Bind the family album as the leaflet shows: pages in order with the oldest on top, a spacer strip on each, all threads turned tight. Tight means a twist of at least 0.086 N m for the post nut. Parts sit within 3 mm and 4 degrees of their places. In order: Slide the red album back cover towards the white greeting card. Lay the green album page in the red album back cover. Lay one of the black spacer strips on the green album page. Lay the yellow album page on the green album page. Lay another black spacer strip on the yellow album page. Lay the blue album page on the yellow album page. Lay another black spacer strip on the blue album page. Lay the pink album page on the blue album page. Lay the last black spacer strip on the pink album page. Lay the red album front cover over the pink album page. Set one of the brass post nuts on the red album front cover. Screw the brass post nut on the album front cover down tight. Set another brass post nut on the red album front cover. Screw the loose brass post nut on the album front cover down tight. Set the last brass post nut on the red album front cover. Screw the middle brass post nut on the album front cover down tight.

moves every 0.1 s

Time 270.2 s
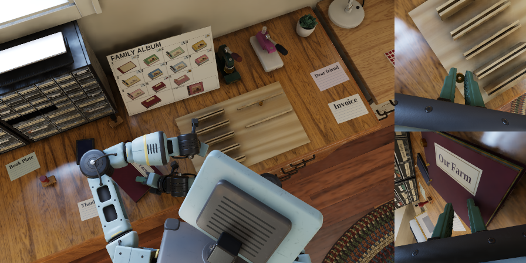C571 R442846315424561522559579483025e561812299 L497833346513596525590499457015e417783315

L460499498500519501500
L460499498500519501500
L460499499500519500500
L459500499499519500500
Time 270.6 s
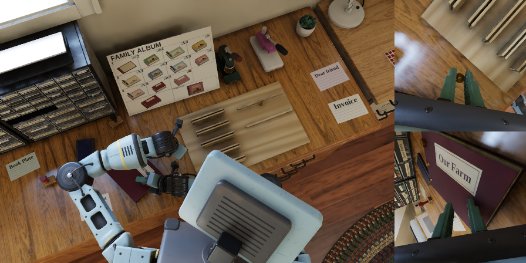C571 R442846315424561522558579483025e561812299 L480833345519596521575500434015e400784304

L460500498499519500500
L460501498500519500500
L459501498500519500500
L459501499500519500500
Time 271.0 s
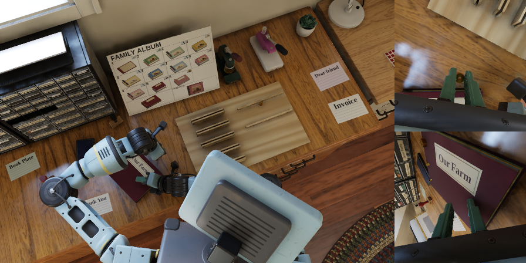C571 R442846315424561522558579483025e561812299 L463833344524596515553500415015e388785293

L459501498500520500500e480498474
L459502498500520501500
L459502498500519501500
L459503498500519500500
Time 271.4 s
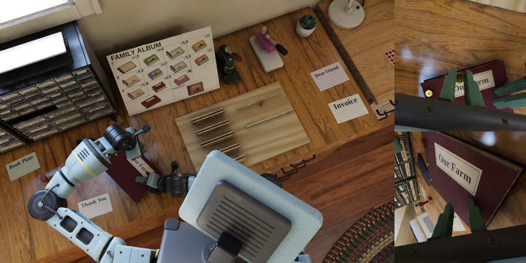C571 R442846315424561522558579483025e561812299 L447834344527596508530500405015e380785282

L459503498500519500500
L458504498500519500500
L459504498500520501500
L459505498500520501500
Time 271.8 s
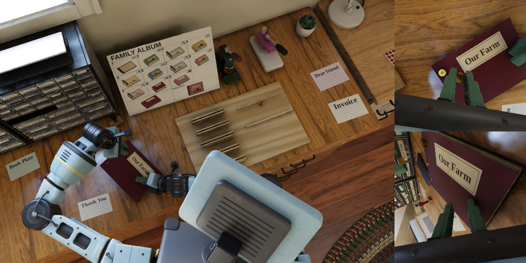C571 R442846315424561522558579483024e561812299 L428835343528596500498500400015e376786275

L458507497499519500500
L458507498500519500500
L460508498500518501500
L471514499500514501500
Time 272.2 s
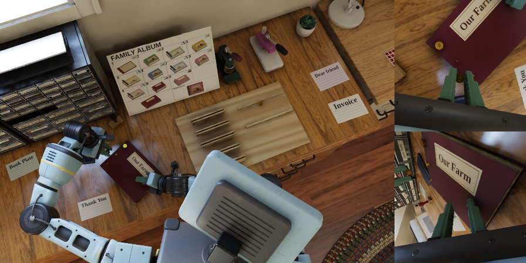C571 R442846315424561522558579483025e561812299 L410838342527596492472500404015e374787272

L484519499500508500500
L494515500
hold
hold
L500500500
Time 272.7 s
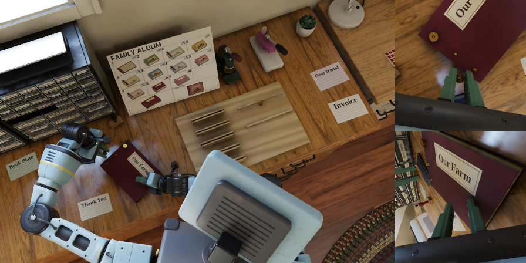C571 R442846315424561522558579483025e561812299 L408843342526596491468500405015e374788272

L500500499
L501502493500500501500
L503504486
L503505482
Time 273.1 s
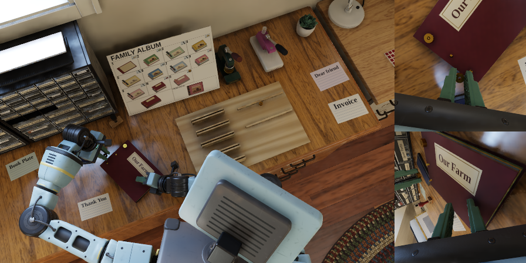C571 R442846315424561522558579483025e561812299 L409844339525596491468500405015e373788269

L503506483499500500500
L502506489
L501507495
L499507499
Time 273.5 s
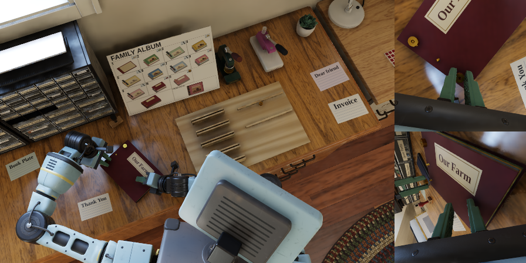C571 R442846315424561522558579483025e561812299 L410846334525596490468499405015e372788265

L499507500
hold
hold
hold
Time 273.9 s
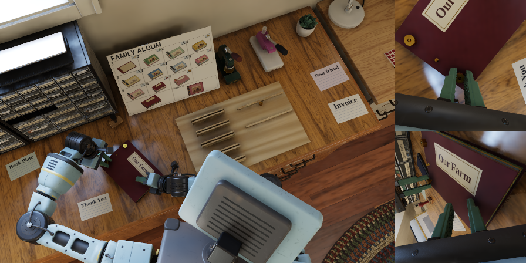C571 R442846315424561522558579483025e561812299 L409848333525596490468499405015e372788265

L500500501500500501513
hold
hold
hold
hold
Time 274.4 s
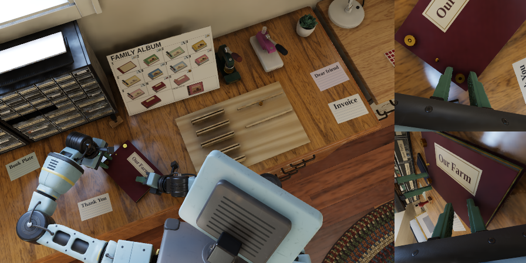C571 R442846315424561522558579483025e561812299 L410848334524597490468499405028e372788266

L499500500502501504500
L498500500503501508500
L498500501504500512500
L497501501505500515500
